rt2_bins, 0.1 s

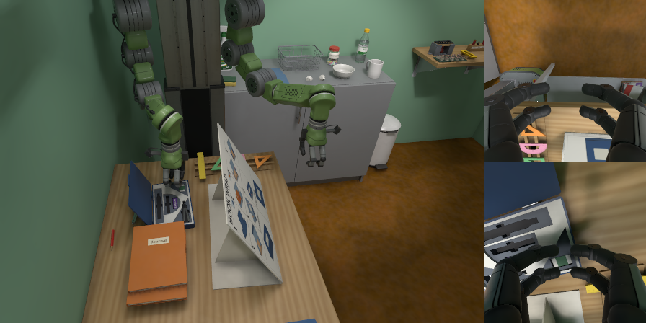R 450 -101 896, 1 0 -100, -98 20 -1, 14, tips 18 -15 131, 18 15 130, -18 15 130, -18 -15 130. L 451 388 942, 0 -1 -100, 100 0 0, 42, tips 18 29 131, 18 -29 131, -18 -29 131, -18 29 130. Base. Camera 1358 -29 1703, -77 14 -63, 16 99 2

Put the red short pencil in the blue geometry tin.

0 125 128 128 128 128 144 226 128 128 128 128 128 128 128 128 128 128 128 128 128 128 128 128 128 128 169 128 128 128 128 128 128 128 128 128 128 128 128 128 128 128
